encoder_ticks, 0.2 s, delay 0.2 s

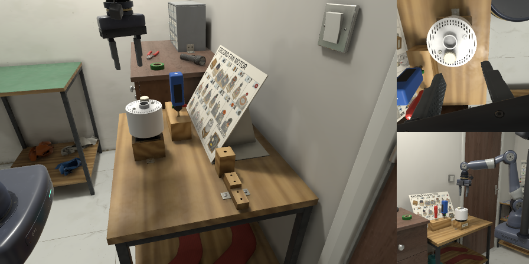R joints -36 20 77 0 82 113, 408 257 289, 2 1 -100, -97 -24 -2, 50. Torso joints 476. Base. Camera 435 -463 468, 20 85 -50, 97 -23 -1
1633,2277,2924,2046,2976,3329,50,476,0,0,2048

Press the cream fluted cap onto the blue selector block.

done
